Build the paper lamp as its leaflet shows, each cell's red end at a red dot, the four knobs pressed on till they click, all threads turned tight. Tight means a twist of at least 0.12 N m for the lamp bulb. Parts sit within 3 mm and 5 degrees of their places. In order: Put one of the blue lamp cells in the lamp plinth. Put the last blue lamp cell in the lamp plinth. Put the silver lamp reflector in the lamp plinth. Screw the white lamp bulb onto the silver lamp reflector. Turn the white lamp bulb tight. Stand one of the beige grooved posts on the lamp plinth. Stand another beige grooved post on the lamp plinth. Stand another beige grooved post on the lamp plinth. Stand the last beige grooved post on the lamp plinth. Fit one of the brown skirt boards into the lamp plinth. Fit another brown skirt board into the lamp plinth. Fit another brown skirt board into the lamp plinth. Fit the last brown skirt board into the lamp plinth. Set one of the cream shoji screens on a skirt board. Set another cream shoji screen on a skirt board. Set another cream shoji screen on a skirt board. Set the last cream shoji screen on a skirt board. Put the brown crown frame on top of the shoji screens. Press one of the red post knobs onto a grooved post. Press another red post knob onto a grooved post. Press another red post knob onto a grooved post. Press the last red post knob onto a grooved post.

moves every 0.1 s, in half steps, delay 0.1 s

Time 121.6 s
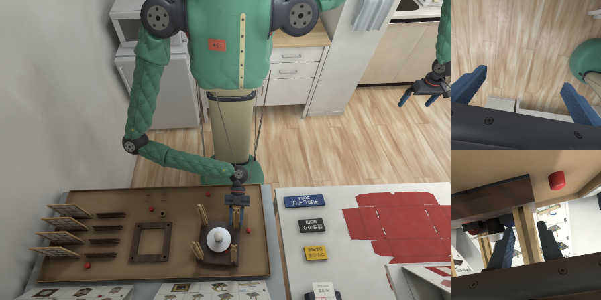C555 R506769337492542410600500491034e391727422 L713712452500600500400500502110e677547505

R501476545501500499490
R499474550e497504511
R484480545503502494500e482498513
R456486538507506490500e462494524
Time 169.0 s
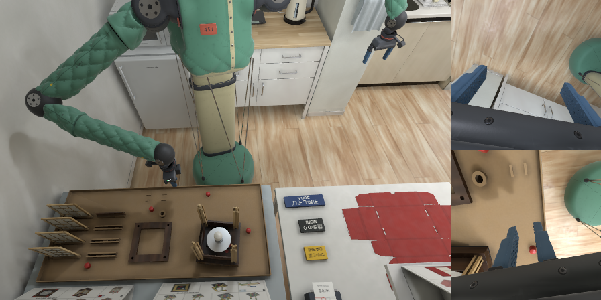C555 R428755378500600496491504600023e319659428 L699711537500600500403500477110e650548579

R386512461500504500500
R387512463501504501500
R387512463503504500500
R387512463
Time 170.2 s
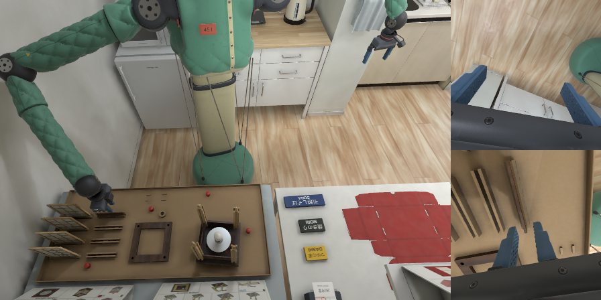C555 R361766355501600500498500600023e306639442 L699711537500600500403500476110e650548579

R489528497
R497518503
hold
hold
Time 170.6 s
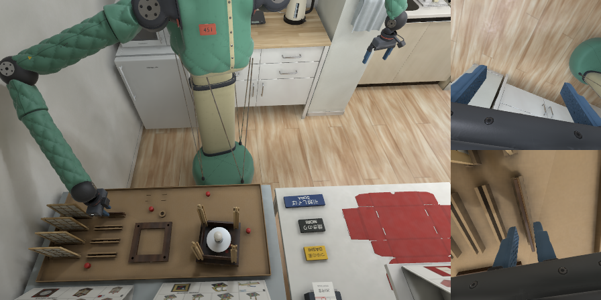C555 R358771354500600500498500600023e307640441 L699711537500600500403500477110e650548579

hold
R500498503
hold
R501498501
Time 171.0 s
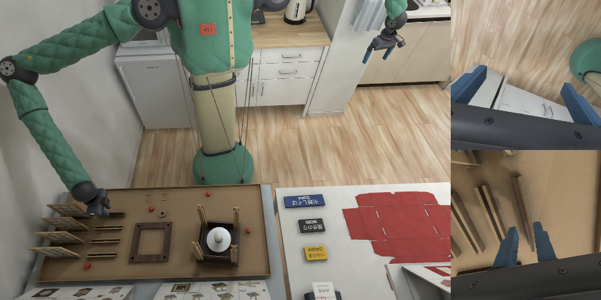C555 R358771354500600500498500600023e307640441 L699711537500600500403500477110e650548579

R503498503
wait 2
R499498501
hold
R499506501
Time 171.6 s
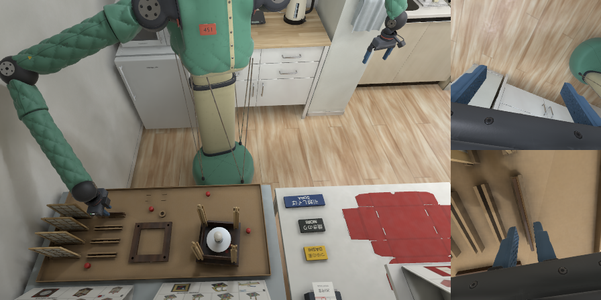C555 R359771354500600500498500600023e307640441 L699711537500600500403500477110e650548579

R497520503
R497532503501502501500
R499536501
R499526501499500501500
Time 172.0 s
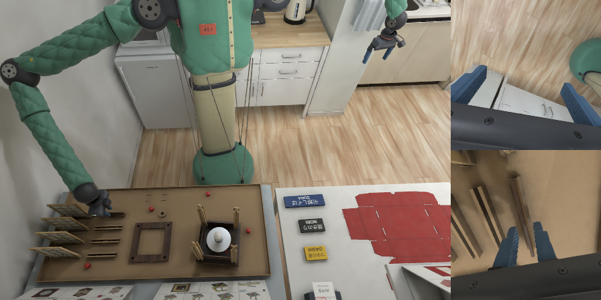C555 R359777355500600501499499600023e308644439 L699711537500600500403500476110e650548579

R499510501
hold
hold
R500498503500500500476
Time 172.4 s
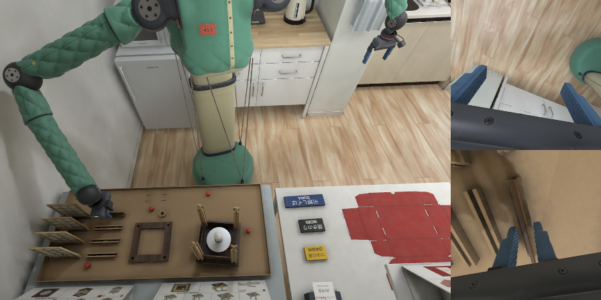C555 R358779354499600500499500600023e309645439 L699711537500600500403500477110e650548579

hold
hold
R500498500
hold
hold
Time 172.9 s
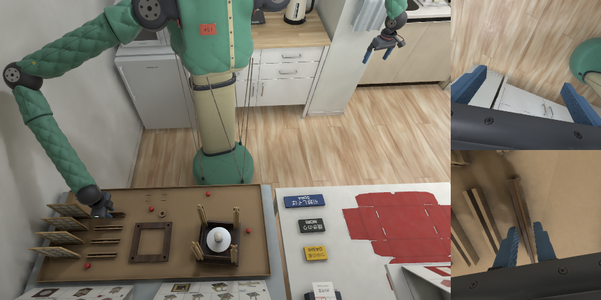C555 R359779354499600500499500600023e309645439 L699711537500600500403500476110e650548579

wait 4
R499498501
hold
hold
R499474501
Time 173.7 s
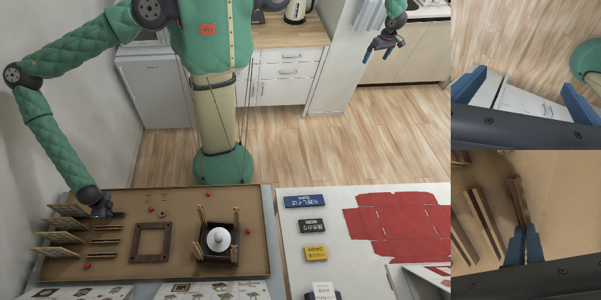C555 R359779354499600500499500600004e309645439 L699711537500600500403500477110e650548579

R501450501
R501430501
R504420502500498500500
R520406498501494499500
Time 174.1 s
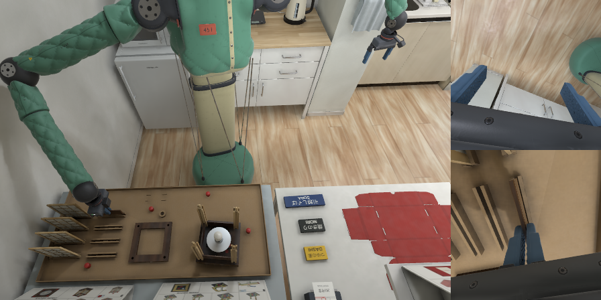C555 R359768354499600500499500600004e306638442 L699711537500600500403500477110e650548579

R541396492501488499500
R566402486501480499500
R587418482501474499500
R604434477500470500500
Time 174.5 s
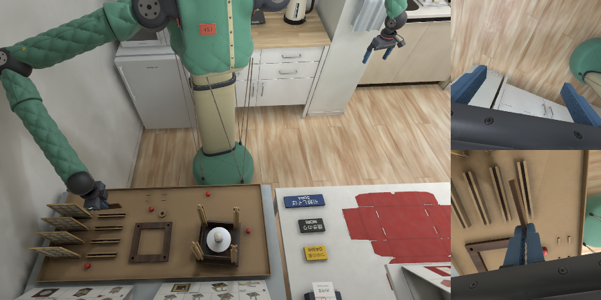C555 R370747352500600500487500599004e305634441 L699711537500600500403500476110e650548579

R609448476501470501500e530536447
R614454476501468499500
R614456476501466499500
R616456478501466499500
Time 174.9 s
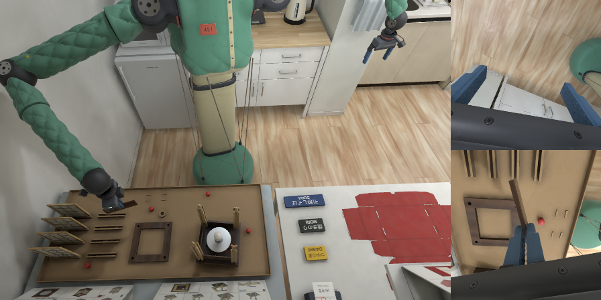C555 R397735345500600501461499592004e312642430 L699712537500600500403500477110e650548579

R616454475501468499500
R613456478501468499500
R616458478501466499500e565536423
R611458476500468500500
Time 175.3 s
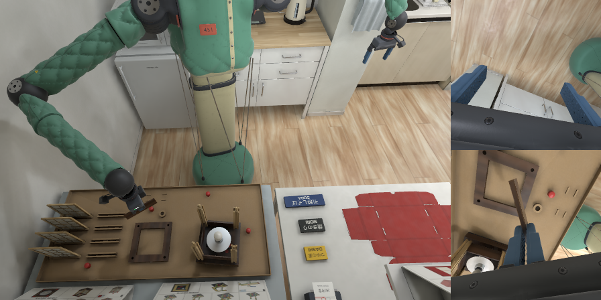C555 R420727340500600502442498581004e324651415 L699712537500600500403500477110e650548579

R613456475499468499500
R614456476500466497500
R614456476501466499500
R613456478501466499500
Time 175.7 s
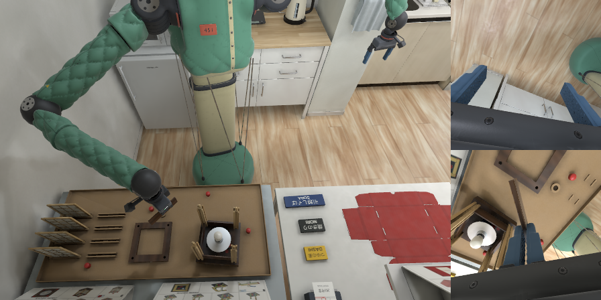C555 R448717334500600503421498562004e341657399 L699712537500600500403500476110e650548579

R614454476500466497500
R611456476500468497500e598502429
R614456476500468497500
R611456476499468499500
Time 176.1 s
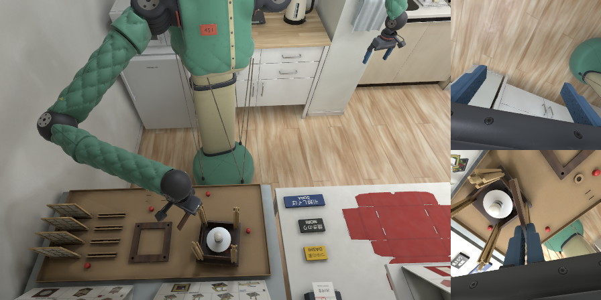C555 R473708328500600504408499540004e361658384 L699712537500600500403500476110e650548579

R613460478499466499500
R608470479500468497500
R600484479500470497500
R578510485501476499500
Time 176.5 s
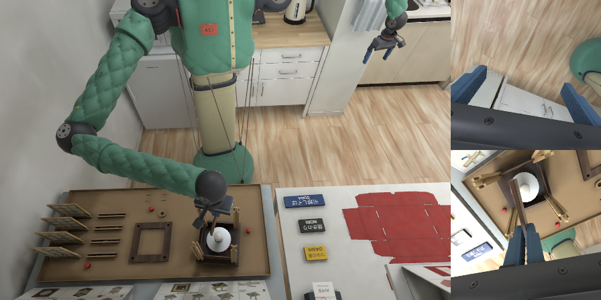C555 R495702323501600505402500520004e382657373 L699712537500600500403500477110e650547579

R553530489499484499500
R524542497499492499500
R504538499
R497524503
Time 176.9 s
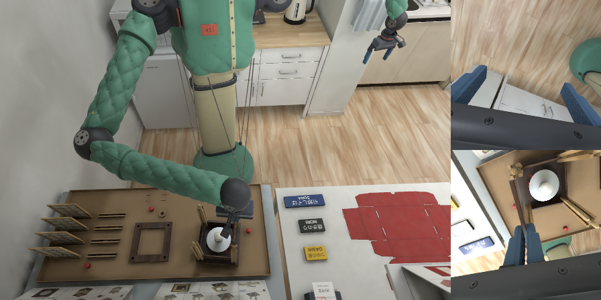C555 R505709320500600505400500509004e389661371 L699712537500600500403500477110e649547579

R497506503
hold
hold
hold
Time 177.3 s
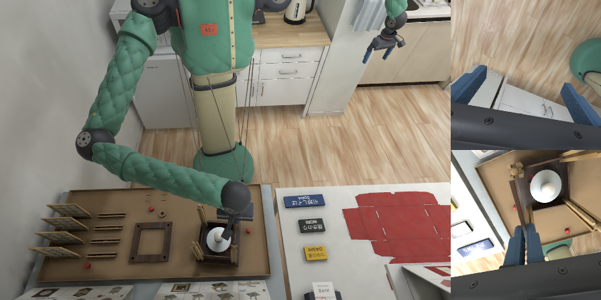C555 R505711320501600504400500509004e390661372 L699712537500600500403500476110e650547579

hold
R493496501
hold
R493496501
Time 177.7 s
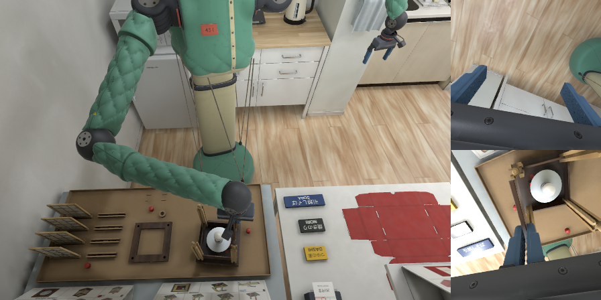C555 R505711320500600504400500509004e389661372 L699712537500600500403500476110e649547579

hold
hold
hold
R500500503
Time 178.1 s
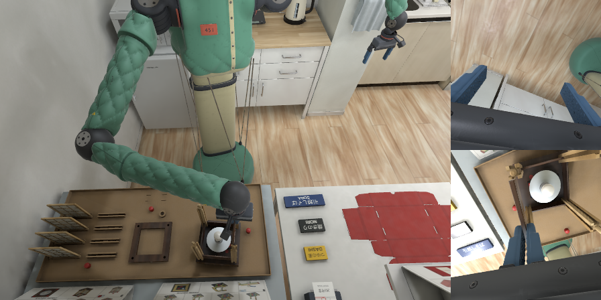C555 R505711320500600505400500509004e389661372 L699712537500600500403500477110e650547579

R500504503
R499506501500498500500
R496508501
R497508503
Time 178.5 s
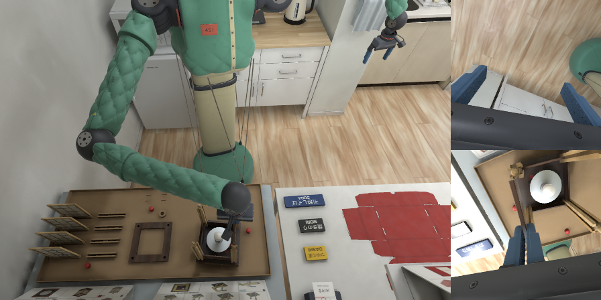C555 R505713320500600505400500509004e390662372 L699712537500600500403500476110e649547579

R497506503
R499506501
R497508500
R497506503
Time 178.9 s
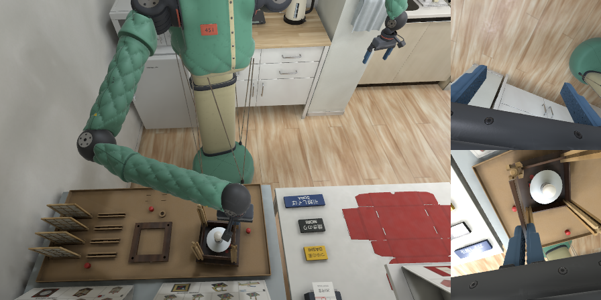C555 R505715320500600505400500509004e390663372 L699712537500600500403500476110e649547579

R497506503
R496506501
R497506500
R499506501
